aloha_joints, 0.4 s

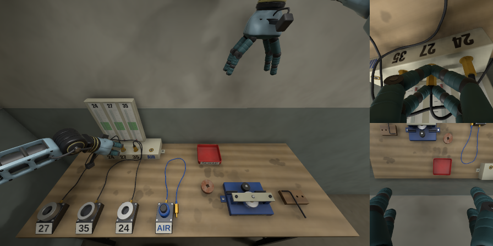R joints 139 13 -132 41 -40 110 109, 531 -204 457, 0 0 -100, 0 100 0, 112, tips 19 -66 131, 19 66 131, -19 66 131, -19 -66 131. L joints 87 82 -102 115 -108 45 110, 512 321 92, 51 -18 -84, 34 94 1, 0, tips 18 5 129, 19 -5 130, -19 -8 131, -19 9 131. Torso joints 721. Base. Camera 137 0 580, 75 -1 -66, -1 -100 0
[1.519, 1.424, -1.778, 2.006, -1.889, 0.787, 1.914, 0.00, 0.018, 0.005, 0.129, 0.019, -0.005, 0.130, -0.019, -0.008, 0.131, -0.019, 0.009, 0.131, 2.431, 0.229, -2.307, 0.724, -0.693, 1.926, 1.904, 1.00, 0.019, -0.066, 0.131, 0.019, 0.066, 0.131, -0.019, 0.066, 0.131, -0.019, -0.066, 0.131, 0.721, 0.000, 0.000, 0.000]

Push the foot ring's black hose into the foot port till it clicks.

[1.504, 1.409, -1.786, 1.985, -1.892, 0.775, 1.913, 0.00, 0.018, -0.011, 0.121, 0.019, 0.020, 0.114, -0.019, 0.019, 0.114, -0.019, -0.019, 0.114, 2.426, 0.224, -2.307, 0.711, -0.694, 1.930, 1.900, 1.00, 0.019, -0.066, 0.131, 0.019, 0.066, 0.131, -0.019, 0.066, 0.131, -0.019, -0.066, 0.131, 0.721, 0.000, 0.000, 0.000]
